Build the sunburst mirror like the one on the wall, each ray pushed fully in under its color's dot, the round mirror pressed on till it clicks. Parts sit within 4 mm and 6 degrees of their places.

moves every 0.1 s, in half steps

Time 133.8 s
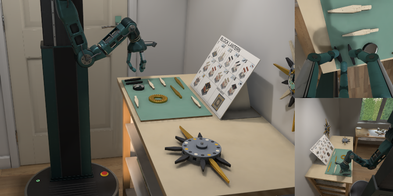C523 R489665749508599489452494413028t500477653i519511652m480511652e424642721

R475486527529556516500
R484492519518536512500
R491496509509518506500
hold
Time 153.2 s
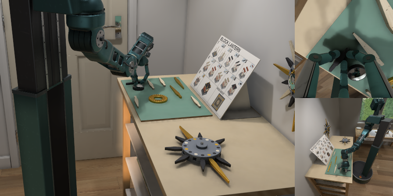C523 R490678738500600500547500411020t500480652i514508652m484509652e473633662

hold
Rt500503499m503498499
R499504498
hold
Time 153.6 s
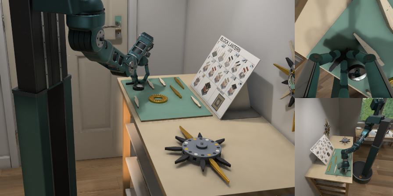C523 R490679738500600500547500411019t500481652i514508652m484509652e473633662

hold
R500488500
R502474499500496500500m502497499
R515460494500476500500i499499500m502497499
R532456482497456500500i500499500m502497499
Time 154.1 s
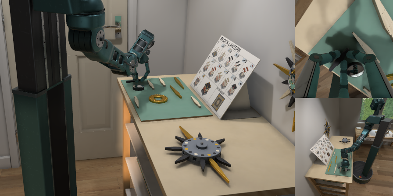C523 R491674737501600500553500415019t500481652i514508652m484509652e475631663

R552452470497444500500i500499500m502497499
R565456461498444501500i500499499m502497498
R556466465500456503500m502497498
R536478474501472504500t500503499i500499500m502497499
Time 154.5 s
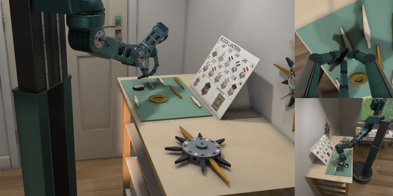C523 R503665730500600499581499441019t500481652i514508652m484509652e485621664

R516488488i500499500m502497499
R505496497500496500500i500499500m502497499
Ri500499500m502497499
Ri500499500m502497499
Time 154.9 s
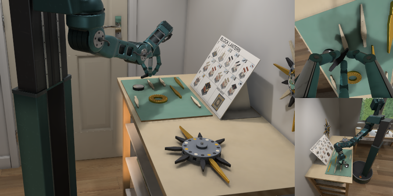C523 R505663729500600500584500446019t500481652i514508652m484509652e487619664

Ri500499500m502497499
Ri500499500m502497499
Ri501499500m502497499
R498498501i501499500m502497499
Ri500499500m502497499
Ri500499500m502497499
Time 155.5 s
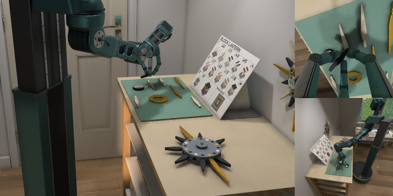C523 R505663729500600500584500446019t500481652i514508652m484509652e487619664

Ri500499500m502497499
Ri500499500m502497499
Ri500499500m502497499 B500500498
Ri500499500m502497499 B500500491
Ri500499500m502497499 B500500481
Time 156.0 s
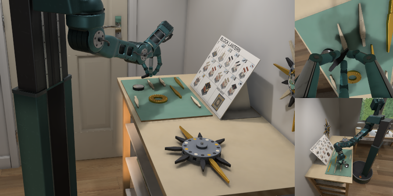C523 R507663728500600500583500445019t500481652i514508652m484509652e487619664

R502500499i500499500m502497499 B500500470
Ri500499500m502497499 B500500460
R503500498500502500500i500499500m502497499 B500500451
Ri500499500m502497499 B500500443
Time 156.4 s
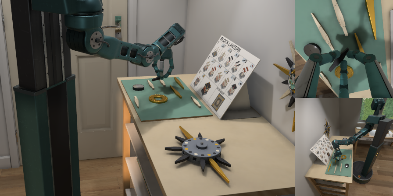C523 R522663716500600500575500434019t500481652i514508652m484509653e493619656

R500500497i500499499m502497498 B500500437
Ri500499499m502497498 B500500431
Ri500499500m502497499 B500500426
Ri500499500m502497499 B500500422
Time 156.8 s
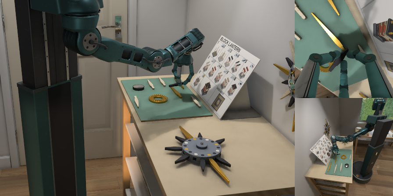C523 R544664693499600500559500420019t500481652i514508652m484509652e503619641

Ri500499500m502497499 B500500420
Ri500499500m502497499 B500500419
Ri500499500m502497499 B500500419
Ri500499500m502497499 B500500421
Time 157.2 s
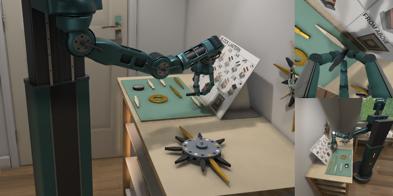C523 R562664663499600500538500408019t500481652i514508652m484509652e510619622

Ri500499500m502497499 B500500424
Ri500499500m502497499 B500500428
Ri500499500m502497499 B500500434
Ri500499500m502497499 B500500441
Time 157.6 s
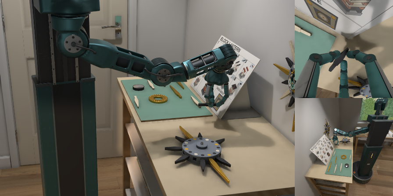C523 R571663633499600500518500402019t500481652i514508652m484509652e512619604

Ri500499500m502497499 B500500450
Ri500499500m502497499 B500500458
Ri500499500m502497499 B500500467
R500500503i500499500m502497499 B500500476
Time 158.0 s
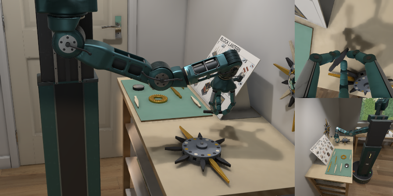C523 R574663616499600500506500400019t500481652i514508652m484509652e511619593

Ri500499499m502497498 B500500486
R500500503i500498499m502497498 B502500495
Ri500499500m502497499 B511500499
Ri501499500m502497499 B525500499
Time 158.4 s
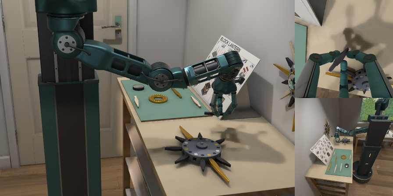C523 R574663612500600500505500400019t500481652i514508652m484509652e511619589

Ri501499500m502497499 B539500498
Ri500499500m502497499 B549500497
Ri500498500m502497499 B556500496
Ri500498500m502497499 B560500496
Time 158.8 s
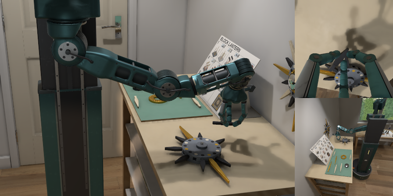C523 R580664588500600500504500400019t500481652i514508652m484509652e516619569

Ri500498500m502497499 B559500496
Ri500499500m502497499 B554500496
Ri500499500m502497499 B545500497
Ri500499500m502497499 B534500498
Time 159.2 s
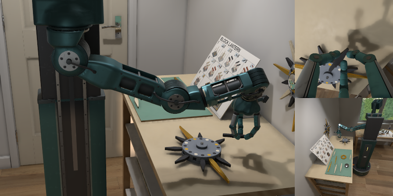C523 R585664564499600501503501400019t500481652i514508652m484509652e521619545

Ri500499500m502497499 B520500499
Ri500498500m502497499
Ri500498500m502497499
Ri500498499m502497498
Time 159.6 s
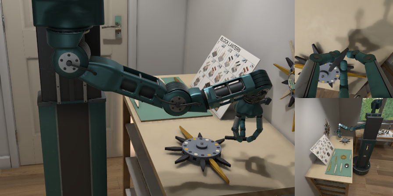C523 R585663562499600500503500400019t500481652i514508653m484509652e522619540

Ri501499499m502497498
Ri501499500m502497499
Ri501499500m502497499
Ri500498500m502497499
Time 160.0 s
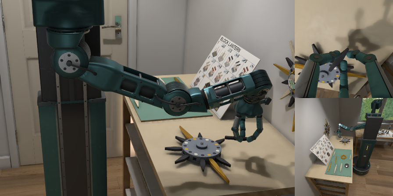C523 R585664562499600500503500400019t500481652i515508652m484509652e522619541

Ri500498500m502497499
Ri500498500m502497499
Ri500498500m502497499
R500506497i500498500m502497499
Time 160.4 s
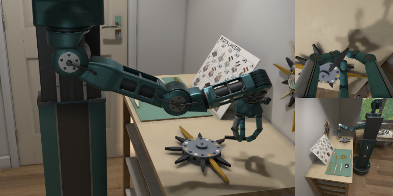C523 R585664562500600500503500400019t500481652i514508652m484509652e522619541

R499520496i500498500m502497499
R498536494499498498500i500498500m502497499
R498552497i500498499m502497499
R499554498i500498499m502497499
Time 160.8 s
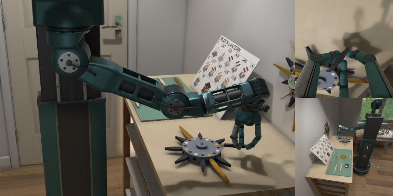C523 R585672561500600500504500400019t500481652i514508652m484509652e520622540

R499540498i500498499m502497499
R496522498502500499500i501499500m502497499
R493508500i501499500m502497499
R488502501i500498500m502497499
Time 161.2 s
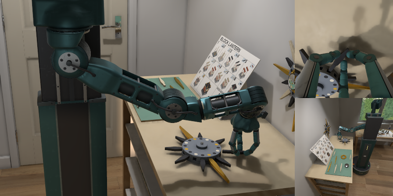C523 R584677561501600500504500400019t500481652i515508652m484509652e519625540

R487500502i500498500m502497499
R481500501i500498500m502497499
R472500503i500498500m502497499
R468500503i500498500m502497499
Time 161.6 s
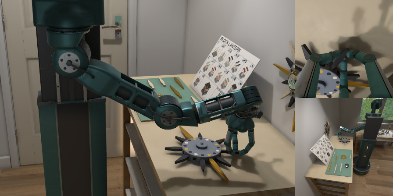C523 R579677562501600500504500400019t500481652i514508652m484509653e516631540

R470500502i500498499m502497498
R478498501i500498499m502497498
R490500500i500498500m502497499
Ri501499500m502497499
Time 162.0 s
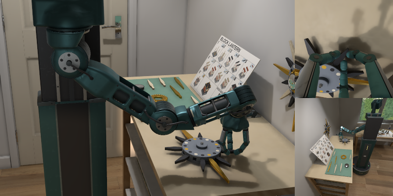C523 R576677562501600500504500400019t500481652i514508652m485509652e512636540

Ri501498500m502497499
Ri500498500m502497499
R497498500t500502499i500499499m501498499
Rt500501500i500499500m500499500
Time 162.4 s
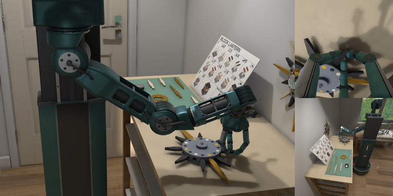C523 R575677562501600500504500400019t500481652i514508652m485509652e512636540

R498492501t500499500i501500500m499500500
R500478500t500498500i502501500m498501500
R504462499500506500500t500500499i501500500m499500500
R518450497498524501500t500497500i504502500m497502500
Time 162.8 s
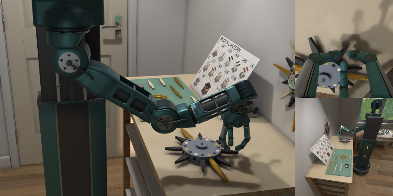C523 R576671562500600500500500400022t500479652i516509652m484509652e513635540

R527448496498538501500t500498500i504502500m497502500
R529456496498540501500
R525470497500530500500
R513486498502516499500
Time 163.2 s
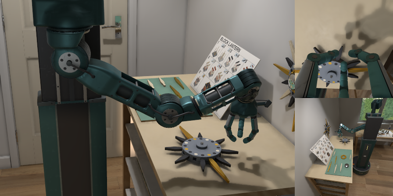C523 R582663561499600500475500403028t500477652i519511652m481511652e516630540

hold
hold
hold
B498500500
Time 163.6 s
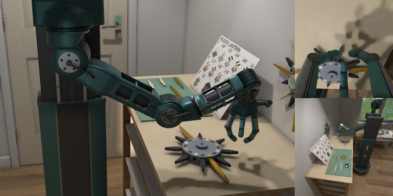C523 R582663561500600500474500404028t500477652i519511652m481511652e516630540

B490500500
B478500500
B465500500
B454500501
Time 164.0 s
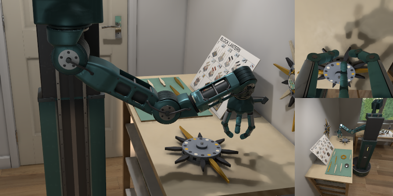C523 R580663571500600501474501404028t500477652i519511652m481511652e514630548

B446500501
B440500501
B437500501
B436500501
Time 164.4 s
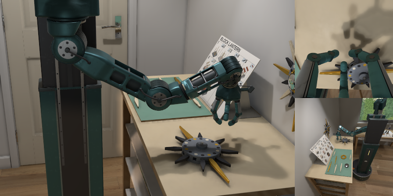C523 R574663597500600500474500403028t500477652i519511652m481511652e509630573

B440500501
B446500500
B455500500
B465500500
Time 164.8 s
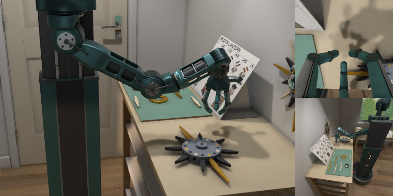C523 R569663620500600500474500403028t500477652i519511652m481511652e504630596

B477500500
B490500501
B499500505
B501500513
